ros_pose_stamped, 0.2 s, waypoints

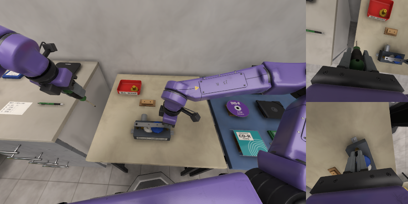R 354 -116 96, 0 0 -100, -91 42 0, 8. L 460 235 254, 30 -7 -95, -20 -98 0, 35. Base. Head -8 52. Camera 125 -10 574, 61 -9 -79, -15 -99 0
right_pose: {position: {x: 0.3544, y: -0.1157, z: 0.0963}, orientation: {x: -0.540, y: 0.841, z: 0.000, w: 0.002}}
right_gripper: {position: 0.0082}
left_pose: {position: {x: 0.4598, y: 0.2351, z: 0.2539}, orientation: {x: 0.983, y: -0.098, z: 0.157, w: 0.018}}
left_gripper: {position: 0.0354}
base: {forward: 0.0000, left: 0.0000, turn_left: 0.000}
head: {pan: -0.146, tilt: 0.908}

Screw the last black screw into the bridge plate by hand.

right_pose: {position: {x: 0.3545, y: -0.1164, z: 0.0963}, orientation: {x: -0.622, y: 0.783, z: -0.003, w: -0.001}}
right_gripper: {position: 0.0182}
left_pose: {position: {x: 0.4597, y: 0.2346, z: 0.2544}, orientation: {x: 0.983, y: -0.098, z: 0.157, w: 0.018}}
left_gripper: {position: 0.0255}
